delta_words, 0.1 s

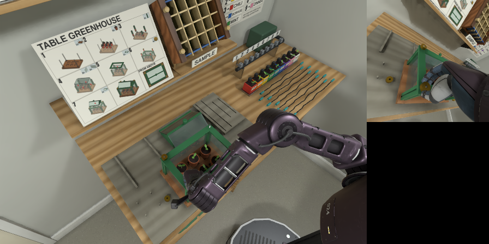R 33 754 287, 0 100 0, -18 0 98, 15, tips 9 25 104, 22 51 105, 6 53 106, -8 35 47, -18 35 43. Base. Camera 926, 1 80 60, 100 -2 0

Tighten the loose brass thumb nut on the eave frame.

R up 1 tipaway 0 close 14t506513495i497493498m499493497r500500500l500500500 B500500500
